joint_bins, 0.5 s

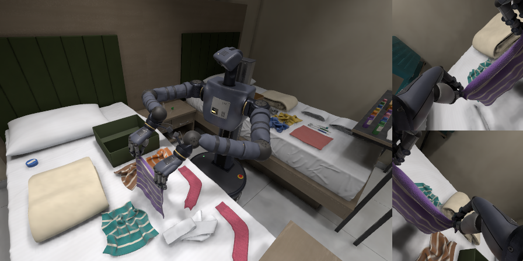R joints 87 28 -80 91 43 -83 63, 667 -113 826, 17 -11 -98, 98 -4 17, 0, tips 15 39 125, 22 53 126, 7 53 126, -12 47 122, -28 49 110. L joints 83 27 -72 78 54 -64 28, 714 96 827, 20 4 -98, -91 37 -17, 0, tips 16 -39 125, 22 -52 126, 4 -48 126, -13 -47 122, -27 -49 110. Torso joints 465. Base. Camera 1055 478 1437, -68 -47 -56, -60 79 7

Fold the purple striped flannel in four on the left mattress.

126 122 127 105 123 144 119 0 128 128 128 128 128 128 128 128 128 128 128 128 128 128 128 130 115 125 97 131 145 113 0 128 128 128 128 128 128 128 128 128 128 128 128 128 128 128 127 128 128 128
